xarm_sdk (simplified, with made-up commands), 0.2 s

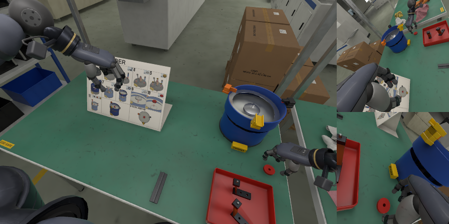R 488 -263 873, 0 0 -100, 57 82 0, 35, tips 15 12 124, 15 81 125, 6 44 74, -10 40 66, -21 39 60. L 419 329 1134, 0 0 -100, -57 82 0, 25, tips 15 -27 124, 23 -67 125, 6 -67 125, -10 -41 66, -22 -39 60. Base. Head 20 48. Camera 124 27 1439, 63 23 -74, 34 -94 0
right.set_servo_cartesian([488.0, -263.2, 873.0, -179.9, -0.3, 144.9])
right.set_gripper_position(311)
right.move_thumb(15.0, 12.3, 124.4)
right.move_index(15.1, 80.9, 125.4)
right.move_middle(6.3, 43.8, 74.4)
right.move_ring(-9.9, 40.0, 66.2)
right.move_little(-21.3, 39.1, 59.9)
left.set_servo_cartesian([419.2, 328.8, 1133.7, -180.0, 0.0, -145.1])
left.set_gripper_position(221)
left.move_thumb(14.9, -26.7, 124.3)
left.move_index(23.4, -66.6, 124.9)
left.move_middle(6.3, -66.7, 125.3)
left.move_ring(-9.8, -40.7, 65.6)
left.move_little(-21.6, -39.4, 59.6)
base.move(0.0, 0.0, 0.0)
head.move(20.1, 47.9)

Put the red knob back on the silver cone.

right.set_servo_cartesian([488.2, -263.2, 860.8, -180.0, 0.0, 144.9])
right.set_gripper_position(312)
right.move_thumb(15.0, 12.0, 124.4)
right.move_index(15.0, 81.2, 125.4)
right.move_middle(6.3, 43.8, 74.5)
right.move_ring(-10.0, 40.0, 66.6)
right.move_little(-21.1, 39.2, 60.4)
left.set_servo_cartesian([419.1, 329.2, 1133.5, -180.0, 0.0, -145.1])
left.set_gripper_position(224)
left.move_thumb(15.0, -25.9, 123.8)
left.move_index(23.4, -66.5, 124.9)
left.move_little(-21.7, -39.5, 59.1)
